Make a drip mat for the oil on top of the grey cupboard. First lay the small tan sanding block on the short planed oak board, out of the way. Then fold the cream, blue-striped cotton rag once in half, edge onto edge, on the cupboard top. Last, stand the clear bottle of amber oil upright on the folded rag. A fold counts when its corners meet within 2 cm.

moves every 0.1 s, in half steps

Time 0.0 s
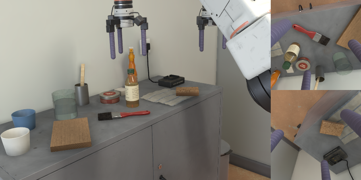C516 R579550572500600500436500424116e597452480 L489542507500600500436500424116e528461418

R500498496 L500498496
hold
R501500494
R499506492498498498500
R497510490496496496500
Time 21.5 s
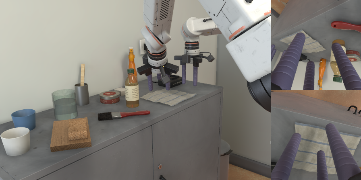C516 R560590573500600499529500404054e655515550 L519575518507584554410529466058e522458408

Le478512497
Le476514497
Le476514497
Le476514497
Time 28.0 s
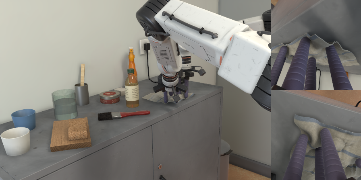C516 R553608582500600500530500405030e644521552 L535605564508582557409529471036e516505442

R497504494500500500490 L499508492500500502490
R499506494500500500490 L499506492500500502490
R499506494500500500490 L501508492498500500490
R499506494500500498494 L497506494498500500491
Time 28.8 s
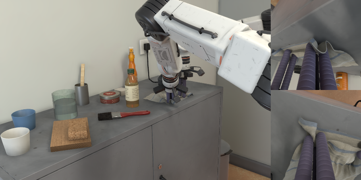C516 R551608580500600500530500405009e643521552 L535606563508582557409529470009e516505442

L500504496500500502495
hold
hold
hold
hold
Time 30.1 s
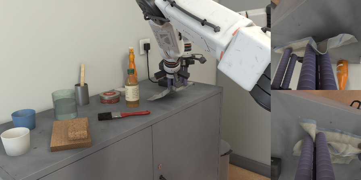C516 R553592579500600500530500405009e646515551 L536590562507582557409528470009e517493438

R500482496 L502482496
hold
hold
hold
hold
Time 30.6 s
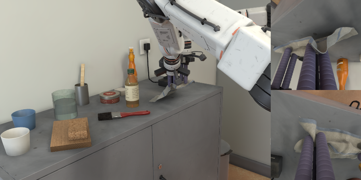C516 R553590579500600500530500405009e646514551 L536588562507582557409528470009e517492437

R509482489 L507482489e491502495
R518468482 L516466482e493488489
R525456477 L521450474e504470484
R527454473 L530444471e508464481
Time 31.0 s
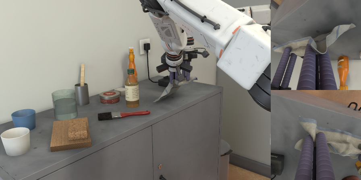C516 R556585576500600500530500405009e651512550 L539582559507582557409529470009e517487434

R530452469 L532440469e508462479
R532456467 L532446467e508462479
R536468464 L537462462e514462482
R539482460 L543480457e522462484
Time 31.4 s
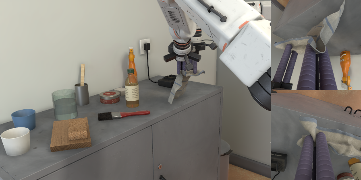C516 R563576569500600500530500405009e660510548 L547570552507582557409529470009e520476428

R543500461 L548502453e529468489
R541514462 L543520457e532476498
R525526475 L523536478e521500512
R505530493 L496544502e501524524
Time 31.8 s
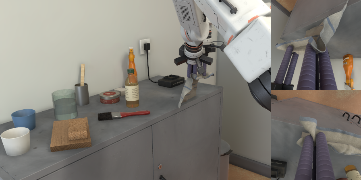C516 R571578562500600500530500405009e668513547 L555574544507582557409528470009e527470427

R480530514 L469536523e477544526
R465522528 L453516539500502498500e459554521
R458510533 L449504544e457558521
R455500537 L449500542e463558520
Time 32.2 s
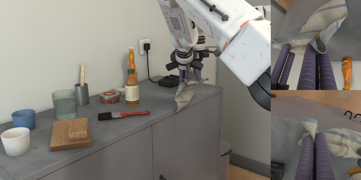C516 R564584568501600499530499405009e660513549 L546580552508582556409529471009e520480432

R455498539 L451500541e469558521
R455498539 L453500543e475560521
R455500539 L451504545e481562524
R457502537 L451508541e485564524
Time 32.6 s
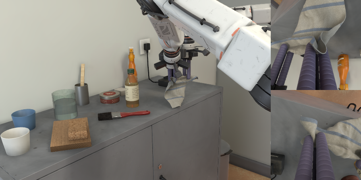C516 R554584577500600499530499405009e649511550 L535581562508582556409529471009e514492436

R464502530 L462504532e492552521
R476504519 L473504521e498540518
R487514511 L489512509e500530514
R493524505 L500524500e501528512
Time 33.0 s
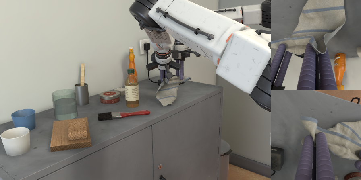C516 R548587583500600500530500405009e641512551 L529583568508582557409529471009e513500438

R496528502 L502532496e503524512
R496528500 L503540494e501526510
R496530498 L503540490e501524510
R498534496 L508536487e501520508
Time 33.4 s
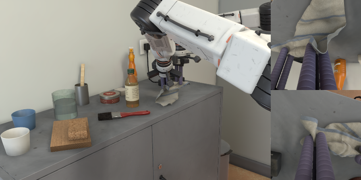C516 R547594583500600500530500405009e639515551 L529592568508582557409529471009e513503440

R501532494 L510534485e501516506
R503528492 L512534483e503514508
R505526491 L512528483e503510506
R505520491 L512522483e502510504
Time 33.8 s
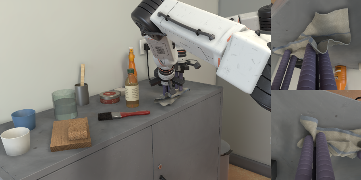C516 R548601582500600500530500405009e639518551 L532600565508582557409529471009e514504440

R505512493 L507510489
hold
hold
hold
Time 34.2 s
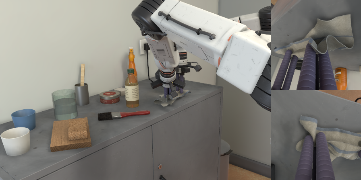C516 R548603582500600500530500405009e640518552 L532601564508582557409529471009e514504441

R505482493 L505482493
R509464489e510496499 L509464489
R516448486 L516446486
R520438482 L520438482
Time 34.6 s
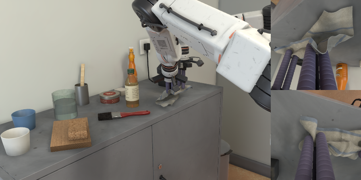C516 R550597580500600500530500405009e643517551 L534595563508582557409529471009e515498439

R520432480 L518432482
R522434480 L518432482
R525438479e523484497 L523436478e502468482
R527440475e527488495 L527440475e504466480
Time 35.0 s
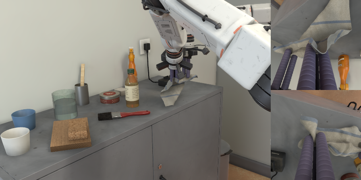C516 R556581576500600500530500405009e650511550 L539579558508582557409529471009e516487434

R532444467 L532442471e508462481
R536448464 L534444466e510460479
R539452462 L537450462e513460477
R541460460 L539456460e514464480
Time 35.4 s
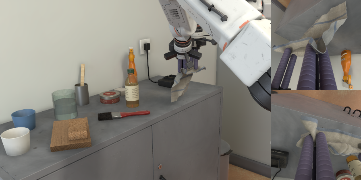C516 R564570569499600501530501405009e659509548 L547568551508582557409529471009e520476428

R543476457 L543472459e520464482
R548494453 L547490455e526466485
R548510453 L548506453e531470490
R545518457 L546514455e535474494
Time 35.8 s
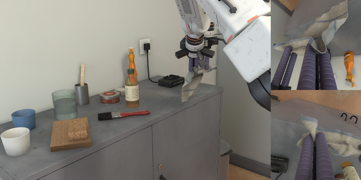C516 R574570559500600500530500405009e670511546 L557567542508582557409529471009e526467423

R534516466 L536514464e530482498
R523510474 L523510474e522490501
R510504485 L510504485e508498503
R503500494 Le497504506
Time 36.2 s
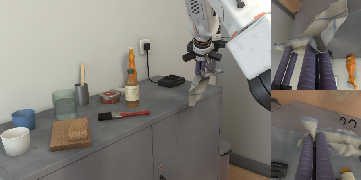C516 R578573555500600500530500405009e676514545 L562569538508582557409529471009e532463422

hold
hold
hold
hold
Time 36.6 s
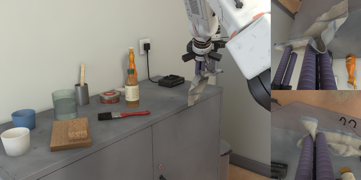C516 R578573555500600500530500405009e676514545 L562569538508582557409529471009e532463422

hold
hold
hold
hold
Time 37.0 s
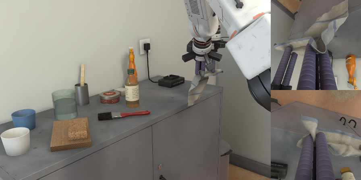C516 R578573555500600500530500405009e676514545 L562569538508582557409529471009e532463422

hold
hold
hold
hold
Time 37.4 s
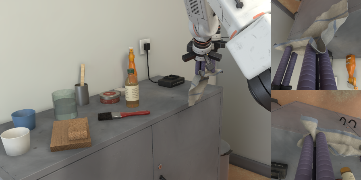C516 R578573555500600500530500405009e676514545 L562569538508582557409529471009e532463422

hold
hold
hold
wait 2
R500516496 L502516496
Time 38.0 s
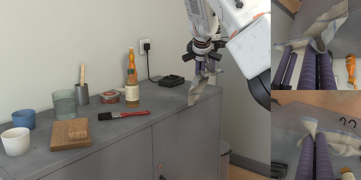C516 R578573555500600500530500405009e676514545 L562569538508582557409529471009e532463422

R503536494 L503538494
R505554495 L502554496
R502560496 L496556502e518522532
R487552509 L480546516e492536533
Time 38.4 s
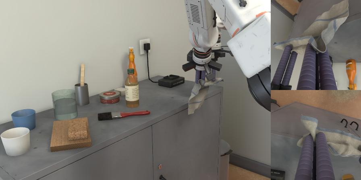C516 R579584555500600500530500405009e676517545 L562579538508582557409529471009e537465428

R471538523 L464528530e465546528
R458520535 L453512537e447552522
R451504541 L449502540e442554517
R451496543 L451498543e446554516
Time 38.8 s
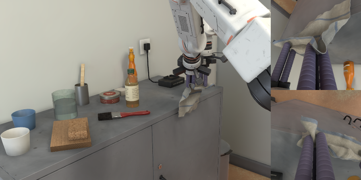C516 R570589562501600499530499405009e667515548 L552584547508582557409529471009e526475432

R453494541 L453496541e454556515
R453494543 L453496541e460556515
R453494543 L453496541e464558516
R451492543 L451496543e470560517
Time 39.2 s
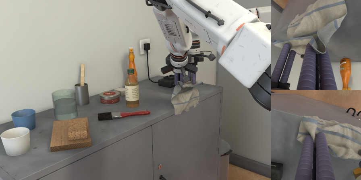C516 R560589573501600499530499405009e654513550 L542584557508582557409529471009e517486434

R451492541 L451496543e478560520
R451490543 L453494543e484560520
R455490541 L455494539e490558521
R464492532 L464496532e496550520
